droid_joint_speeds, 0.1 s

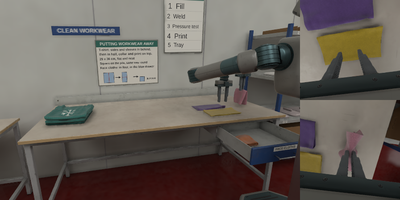R joints 81 24 -79 74 80 -94 49, 721 -153 957, 0 0 -100, 0 -100 0, 9. L joints 71 32 -78 106 75 -96 71, 574 131 907, -1 1 -100, 0 -100 -1, 49. Torso joints 744. Base. Camera -725 997 1285, 95 -19 -24, -20 -98 -2

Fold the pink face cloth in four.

[-0.06, 0.12, 0.02, 0.50, 0.00, -0.06, 0.37, 0.94, 0.00, 0.00, 0.00, 0.00, 0.00, 0.00, 0.00, 0.62, 0.000, 0.000, 0.000, 0.00]
